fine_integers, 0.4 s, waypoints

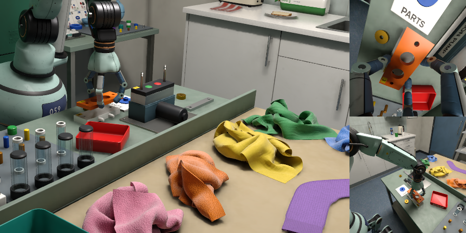R 409 -262 60, 1 0 -100, 98 -19 1, 64, tips 0 -47 147, 31 19 146, -31 19 146. Base. Camera 1171 -1480 570, -37 86 -36, 91 42 6
40944,-26177,5983,24137,20012,62,6436,0,-4720,14687,3113,1945,14566,-3117,1925,14552,0,0,0

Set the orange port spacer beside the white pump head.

40295,-26673,2891,24102,20038,33,4830,0,-3030,14356,2313,1345,14266,-2217,1325,14252,-9,-1,-2
